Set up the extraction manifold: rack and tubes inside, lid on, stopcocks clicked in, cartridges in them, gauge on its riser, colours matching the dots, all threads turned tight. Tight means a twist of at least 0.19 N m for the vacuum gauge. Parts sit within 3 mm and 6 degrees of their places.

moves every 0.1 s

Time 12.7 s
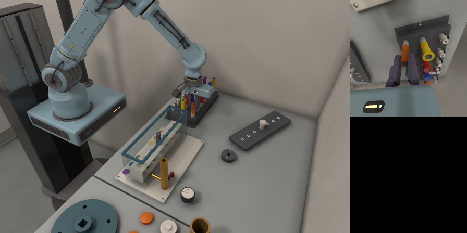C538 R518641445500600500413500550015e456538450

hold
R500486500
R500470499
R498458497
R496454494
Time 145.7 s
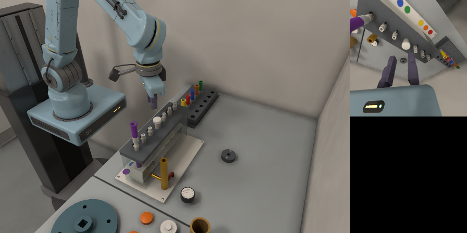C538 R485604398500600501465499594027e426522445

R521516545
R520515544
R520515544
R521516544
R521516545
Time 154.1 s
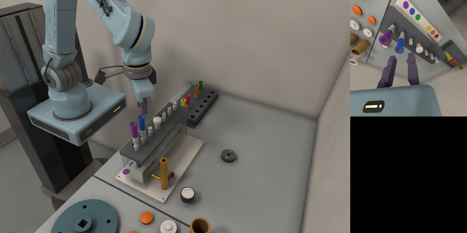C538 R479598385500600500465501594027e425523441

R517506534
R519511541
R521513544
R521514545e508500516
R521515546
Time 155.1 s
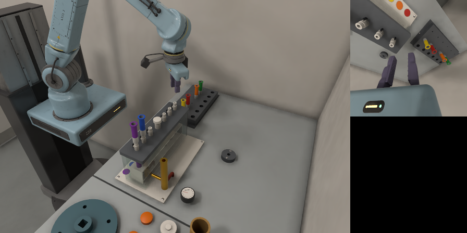C538 R502611431500600500465501594027e433524456

R521514545
R522514545
R521514544
R521515545
R521515545
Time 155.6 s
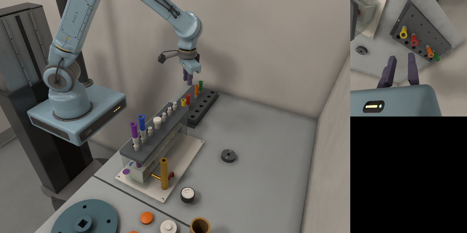C538 R514619456500600500465500594027e443528464

R522514545
R522514545e520515523
R521514545e520517524
R520514542e518517521
R518514538e517517519
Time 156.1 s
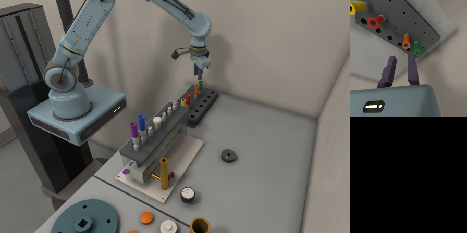C538 R526627480500600500465501594027e454537476

R513516529
R508519518
R504516508
R501508502
hold
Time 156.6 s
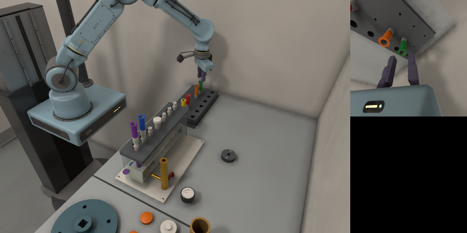C538 R530635489500600500465500594027e460543481

hold
hold
hold
R500508500
R501516500
R501516499
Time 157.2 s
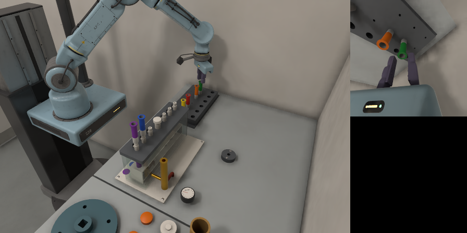C538 R530638489500600500465500594027e461544481

R501510497
hold
R501502499
R500501500500500500490
hold
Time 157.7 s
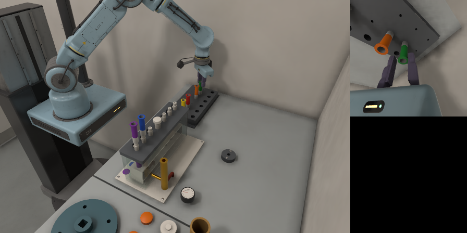C538 R531641488500600500465500594025e463545481

hold
R500500500500500500494
hold
hold
R500485499
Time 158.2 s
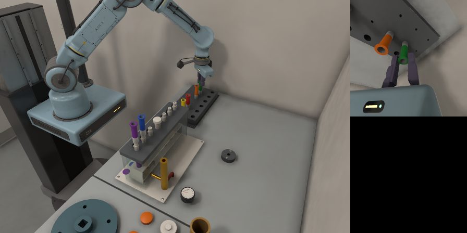C538 R531641488500600500465500594020e463545481

R499469498
R497458493
R494456487
R490457478
R486463471
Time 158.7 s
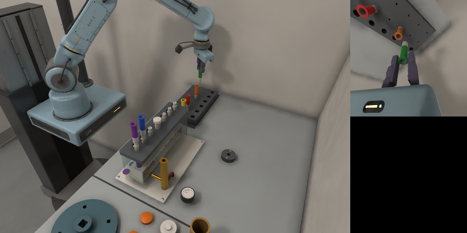C538 R528620483501600500465500594020e453536476

R483473463
R481480459
R479485456
R479489455
R479490454
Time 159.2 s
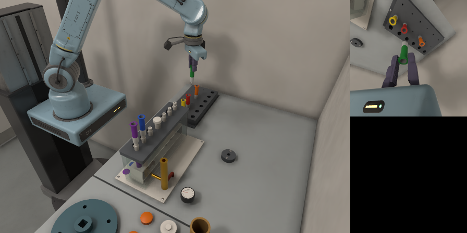C538 R517609460501600500465500594020e441527466

R479490455
R479490455
R479490454
R479490454e486494490
R478490454
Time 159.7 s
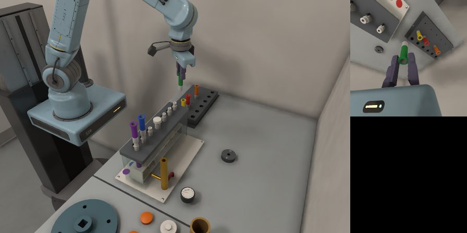C538 R505603435500600500465500594020e432523458

R479490456
R479490454
R479490454
R479490455
R479490455
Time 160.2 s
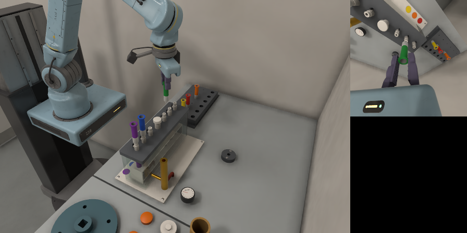C538 R492598410500600500465500594020e427521451

R479491455
R480497457
R482504461
R488513475
R495519488
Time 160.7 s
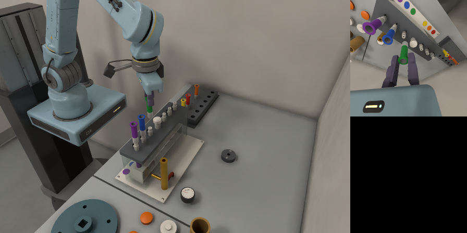C538 R482598389500600500465500594020e427523443

R499514497
hold
hold
hold
hold
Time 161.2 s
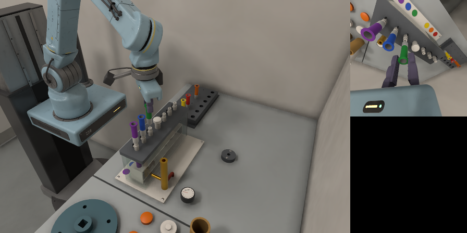C538 R482602388500600500465500594020e428523443

R500505500
R500510500
R500511500
R500508500
R500504500
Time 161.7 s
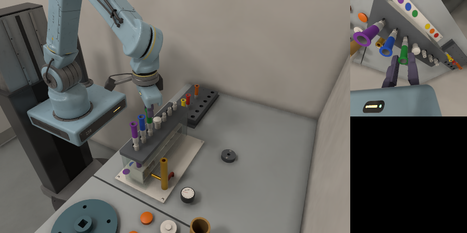C538 R482606388500600500465500594020e429524442

hold
R500501500
hold
R500501500500500500510
R500501500500500500507
hold
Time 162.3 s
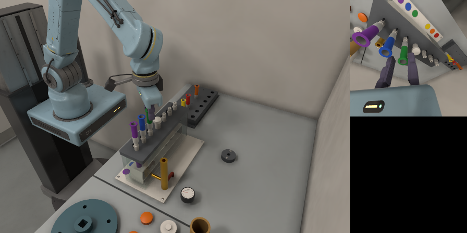C538 R482606388500600500465501594027e429524442

hold
R500499500
R500494501
R499488503
R501480506
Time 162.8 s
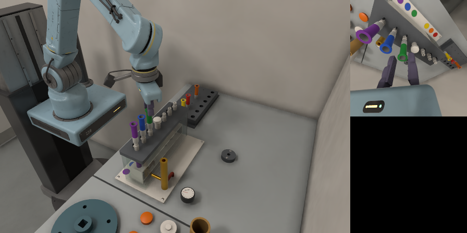C538 R482603389500600499465501594027e428523443

R504478510
R507490518
R511504527
R515514535
R518518541
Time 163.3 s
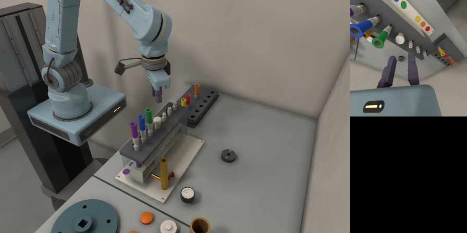C538 R488602403500600500465501594027e426522447

R518520543
R518521543
R518521544e512503515
R518521544
R518520543
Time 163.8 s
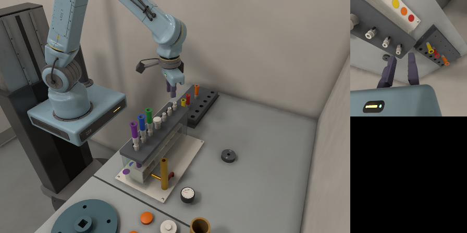C538 R498614427500600499465501594027e432523455

R518520543
R518520543
R518521543
R515525537
R513529531
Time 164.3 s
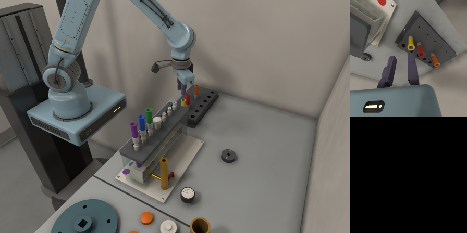C538 R508626449500600500465501594027e441527462

R508528519
R503524509
R501514503
hold
R500500500
hold
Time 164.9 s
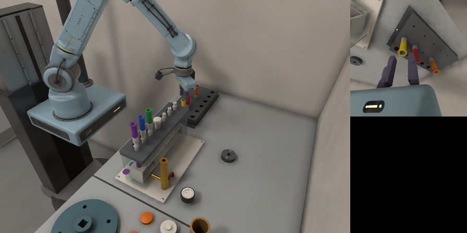C538 R509635453500600500465501594027e448531464

hold
R500508500
R500515499
R501515498
R500511498
